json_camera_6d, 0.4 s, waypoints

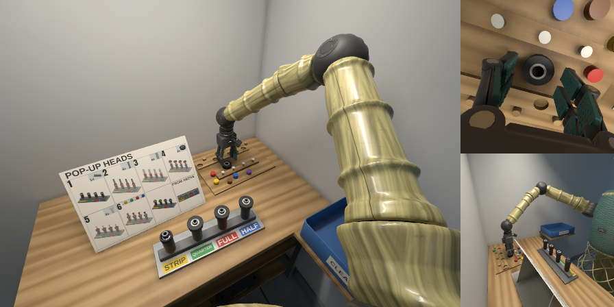R -16 24 1008, 1 78 62, -84 34 -42, 64. Base. Camera 713, 0 -78 -63
{"arm": {"position": [-0.016, 0.024, 1.008], "rotation": [0.544, 0.521, -0.658, -0.839, 0.344, -0.422], "gripper": 0.064}, "base": [0.000, 0.000, 0.000]}

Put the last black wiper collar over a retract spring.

{"arm": {"position": [-0.019, 0.049, 1.028], "rotation": [0.543, 0.525, -0.656, -0.840, 0.345, -0.419], "gripper": 0.064}, "base": [0.000, 0.000, 0.000]}
